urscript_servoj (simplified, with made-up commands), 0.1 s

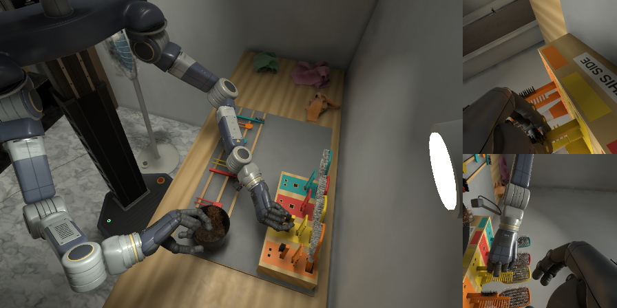R joints 28 47 -29 73 94 -74 -116, 625 -96 252, 72 51 -47, -37 86 35, 34, tips 15 22 124, 23 71 125, 6 71 125, -10 41 66, -21 39 60. L joints 31 54 -80 67 -19 -19 -6, 740 138 132, 89 37 -26, -38 93 0, 6, tips 15 -36 125, 22 -57 126, 4 -57 125, -10 -40 66, -22 -39 60. Torso joints 581. Base. Camera 815 -242 850, -40 49 -78, 75 66 4
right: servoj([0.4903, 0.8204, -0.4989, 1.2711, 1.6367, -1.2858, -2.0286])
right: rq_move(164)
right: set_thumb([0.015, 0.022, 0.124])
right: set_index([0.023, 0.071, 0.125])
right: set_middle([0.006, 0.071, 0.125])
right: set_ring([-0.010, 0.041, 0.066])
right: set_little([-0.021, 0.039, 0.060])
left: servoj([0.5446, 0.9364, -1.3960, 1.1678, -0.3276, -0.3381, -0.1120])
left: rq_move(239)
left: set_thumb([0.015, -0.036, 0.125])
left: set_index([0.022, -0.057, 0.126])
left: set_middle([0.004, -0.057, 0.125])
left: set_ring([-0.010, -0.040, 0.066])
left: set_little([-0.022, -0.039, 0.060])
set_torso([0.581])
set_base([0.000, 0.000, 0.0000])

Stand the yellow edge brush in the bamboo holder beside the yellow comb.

right: set_ring([-0.010, 0.041, 0.065])
left: servoj([0.5439, 0.9287, -1.3920, 1.1672, -0.3370, -0.3366, -0.1116])
left: rq_move(255)
left: set_thumb([0.014, -0.037, 0.125])
left: set_index([0.021, -0.057, 0.126])
left: set_middle([0.004, -0.056, 0.125])
left: set_little([-0.021, -0.039, 0.060])
set_base([0.000, 0.000, -0.0001])
